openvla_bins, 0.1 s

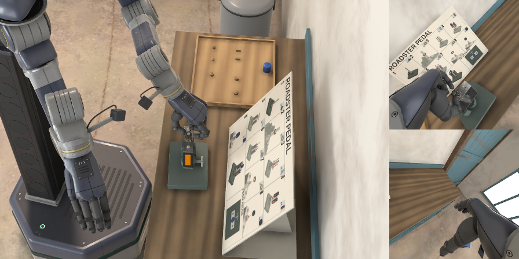R -210 159 1408, -1 61 79, 35 74 -57, 96, tips 15 -12 123, 21 106 124, 4 106 125, -13 107 122, -28 104 102. L -13 17 1731, -3 67 75, -92 -32 24, 10, tips 18 -29 107, 17 -65 108, 7 -44 74, -10 -40 66, -21 -39 59. Base. Camera 1524, 1 -61 -79

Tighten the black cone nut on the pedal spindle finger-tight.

128 128 128 128 128 128 255 128 128 128 128 128 128 128 128 128 128 128 128 128 128 128 127 127 129 128 128 128 27 128 128 128 128 128 128 128 128 128 128 128 128 128 128 128 128 128 128
